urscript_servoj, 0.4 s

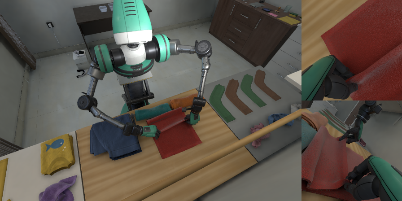R joints 55 38 -59 89 102 -44 -54, 526 -10 830, 9 38 -92, 22 89 39, 0, tips 19 40 124, 23 57 127, 5 53 126, -12 47 121, -28 49 110. L joints -57 138 38 91 112 -50 37, 505 234 833, -52 -10 -85, -85 -1 53, 0, tips 14 -40 125, 21 -51 126, 3 -48 126, -12 -47 122, -28 -49 109. Torso joints 229. Base. Camera 894 -192 1738, -57 22 -80, 35 94 1
servoj([0.9516, 0.6642, -1.0383, 1.5514, 1.7840, -0.7687, -0.9479]) # right
rq_move(254) # right
set_thumb([0.019, 0.040, 0.124]) # right
set_index([0.023, 0.057, 0.127]) # right
set_middle([0.005, 0.053, 0.126]) # right
set_ring([-0.012, 0.047, 0.121]) # right
set_little([-0.028, 0.049, 0.110]) # right
servoj([-0.9936, 2.4109, 0.6661, 1.5870, 1.9555, -0.8739, 0.6491]) # left
rq_move(255) # left
set_thumb([0.014, -0.040, 0.125]) # left
set_index([0.021, -0.051, 0.126]) # left
set_middle([0.003, -0.048, 0.126]) # left
set_ring([-0.012, -0.047, 0.122]) # left
set_little([-0.028, -0.049, 0.109]) # left
set_torso([0.229])
set_base([0.000, 0.000, 0.0000])

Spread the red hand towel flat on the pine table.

servoj([0.9591, 0.6581, -1.0378, 1.5405, 1.7815, -0.7754, -0.9462]) # right
rq_move(255) # right
set_thumb([0.020, 0.073, 0.106]) # right
set_index([0.019, 0.031, 0.116]) # right
set_middle([0.005, 0.042, 0.120]) # right
servoj([-0.9936, 2.4116, 0.6689, 1.5795, 1.9600, -0.8801, 0.6428]) # left
set_thumb([0.020, -0.076, 0.106]) # left
set_index([0.019, -0.030, 0.116]) # left
set_middle([0.005, -0.037, 0.120]) # left
